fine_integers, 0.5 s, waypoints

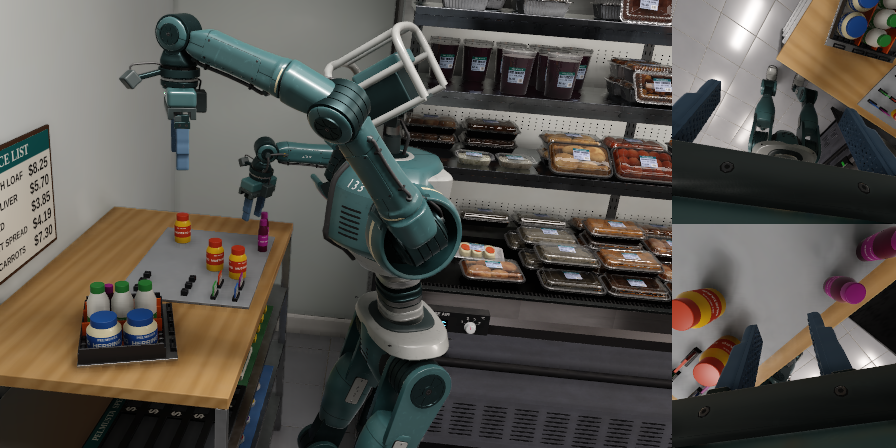R 222 -552 152, 13 -15 -98, -76 -65 0, 43. L 481 124 520, 0 0 -100, 0 -100 0, 110. Base. Camera 573 1338 850, -29 -89 -35, -96 28 7
22219,-55212,15178,27623,-12787,2826,4339,48088,12420,52008,31404,10,-1,11000,0,0,0

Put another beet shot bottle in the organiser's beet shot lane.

16964,-60296,15220,27237,-13500,2782,4339,48091,12388,52022,31412,3,4,11000,-7,2,0
